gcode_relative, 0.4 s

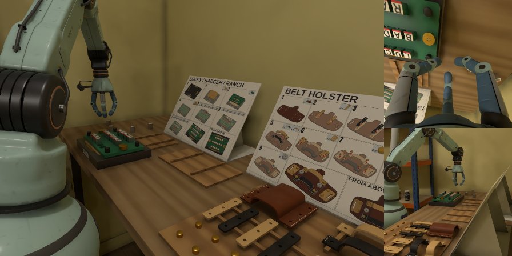R 381 393 112, 0 -6 -100, 58 81 -5, 30, tips 0 -24 147, 20 12 147, -20 11 146. Base. Camera -185 -501 337, 77 58 -27, 61 -79 3

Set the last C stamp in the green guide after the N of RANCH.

G91 G1 X59.2 Y61.8 Z-21.7 A2.4 B-0.4 C-8.6 S30.2
